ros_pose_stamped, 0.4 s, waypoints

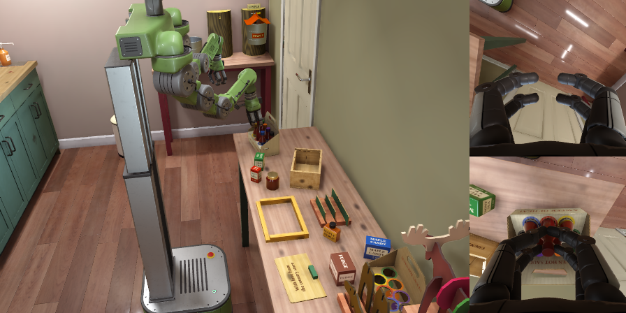R 437 285 967, 15 2 -99, -16 99 0, 0, tips 19 -7 144, 18 5 143, -18 16 146, -18 -16 146. L 287 728 1025, 0 0 -100, -43 90 0, 26, tips 19 21 131, 18 -21 130, -18 -22 130, -18 22 131. Base. Camera 141 -1502 1879, 9 85 -52, 99 -13 -4
right_pose: {position: {x: 0.4372, y: 0.2850, z: 0.9674}, orientation: {x: -0.082, y: 0.994, z: 0.005, w: 0.077}}
right_gripper: {position: 0.0000}
right_thumb: {thumb_x: 0.0186, thumb_y: -0.0068, thumb_z: 0.1437}
right_index: {index_x: 0.0184, index_y: 0.0054, index_z: 0.1430}
right_middle: {middle_x: -0.0184, middle_y: 0.0165, middle_z: 0.1462}
right_ring: {ring_x: -0.0184, ring_y: -0.0160, ring_z: 0.1463}
left_pose: {position: {x: 0.2874, y: 0.7284, z: 1.0251}, orientation: {x: 0.218, y: -0.976, z: 0.000, w: 0.001}}
left_gripper: {position: 0.0263}
left_thumb: {thumb_x: 0.0185, thumb_y: 0.0212, thumb_z: 0.1307}
left_index: {index_x: 0.0184, index_y: -0.0211, index_z: 0.1304}
left_middle: {middle_x: -0.0184, middle_y: -0.0216, middle_z: 0.1302}
left_ring: {ring_x: -0.0184, ring_y: 0.0216, ring_z: 0.1306}
base: {forward: 0.0000, left: 0.0000, turn_left: 0.000}

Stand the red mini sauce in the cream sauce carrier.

right_pose: {position: {x: 0.4384, y: 0.2852, z: 0.9367}, orientation: {x: -0.082, y: 0.994, z: 0.006, w: 0.078}}
right_gripper: {position: 0.0030}
right_thumb: {thumb_x: 0.0186, thumb_y: -0.0098, thumb_z: 0.1457}
right_index: {index_x: 0.0184, index_y: 0.0094, index_z: 0.1450}
right_middle: {middle_x: -0.0184, middle_y: 0.0115, middle_z: 0.1452}
right_ring: {ring_x: -0.0184, ring_y: -0.0110, ring_z: 0.1453}
left_pose: {position: {x: 0.2874, y: 0.7284, z: 1.0252}, orientation: {x: 0.218, y: -0.976, z: -0.001, w: 0.001}}
left_gripper: {position: 0.0266}
left_thumb: {thumb_x: 0.0185, thumb_y: 0.0221, thumb_z: 0.1314}
left_middle: {middle_x: -0.0184, middle_y: -0.0217, middle_z: 0.1301}
left_ring: {ring_x: -0.0184, ring_y: 0.0217, ring_z: 0.1305}
base: {forward: 0.0000, left: 0.0001, turn_left: 0.000}
